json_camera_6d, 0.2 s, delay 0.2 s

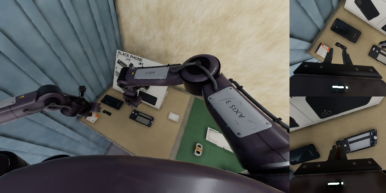R -75 68 692, 0 59 81, 78 51 -37, 10. L -287 71 614, 0 16 99, 100 1 0, 30. Base. Head 5 54. Camera 1511, 0 -59 -81
{"right": {"position": [-0.075, 0.068, 0.692], "rotation": [0.625, -0.630, 0.461, 0.780, 0.507, -0.366], "gripper": 0.010}, "left": {"position": [-0.287, 0.071, 0.614], "rotation": [0.005, -0.988, 0.156, 1.000, 0.005, 0.002], "gripper": 0.030}, "base": [0.000, 0.000, 0.000], "head": [0.089, 0.942]}

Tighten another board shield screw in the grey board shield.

{"right": {"position": [-0.076, 0.068, 0.693], "rotation": [-0.203, -0.791, 0.577, 0.979, -0.167, 0.116], "gripper": 0.000}, "left": {"position": [-0.287, 0.071, 0.614], "rotation": [0.005, -0.988, 0.156, 1.000, 0.005, 0.002], "gripper": 0.030}, "base": [0.000, 0.000, 0.000], "head": [0.091, 0.943]}
